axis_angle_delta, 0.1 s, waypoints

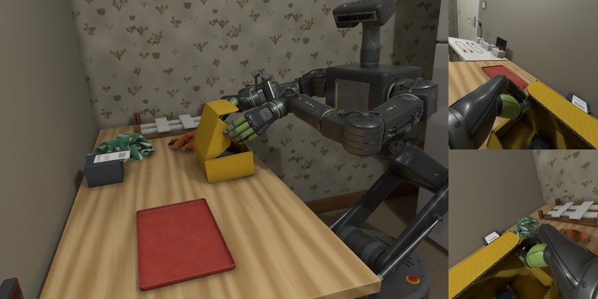R 534 -194 155, 84 21 -50, 32 -93 16, 0, tips 21 45 123, 20 62 128, 3 55 125, -12 49 120, -28 50 109. L 568 -1 154, 72 -47 -50, -62 -77 -17, 0, tips 20 -42 123, 19 -59 128, 5 -54 125, -12 -47 119, -27 -49 109. Base. Camera 971 932 456, -36 -87 -33, -91 40 -8

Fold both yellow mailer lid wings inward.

right position: -0.2 0.4 -2.8; rotation: -0.11 0.12 0.99 4.7; thumb: -0.1 2.7 -1.5; index: -0.1 -2.8 -1.1; middle: 0.1 -0.9 -0.5; ring: 0.0 0.0 0.0; little: 0.0 0.1 0.0
left position: -0.4 -0.2 -2.7; rotation: 0.04 0.09 -0.99 4.6; thumb: -0.1 -2.8 -1.5; index: 0.0 2.7 -1.1; middle: 0.0 1.0 -0.5; ring: 0.0 0.0 0.1; little: 0.0 -0.1 0.0
base: 0.0 0.0 0.0
